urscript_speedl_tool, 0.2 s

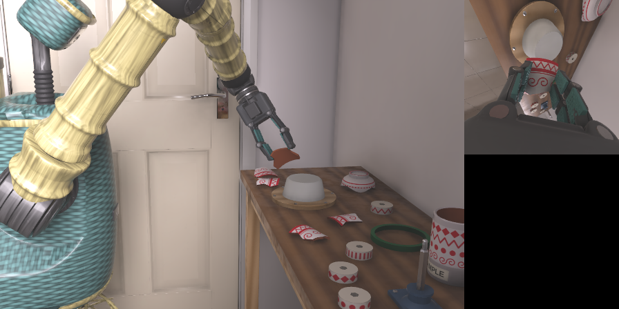R 122 318 1283, 50 79 -34, 81 -57 -14, 46. Camera 459, 0 25 97, 100 0 0

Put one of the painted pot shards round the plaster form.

speedl(in_tool([0.050, -0.036, -0.007, -0.26, 0.12, -1.40]), a=5)
rq_move(169)
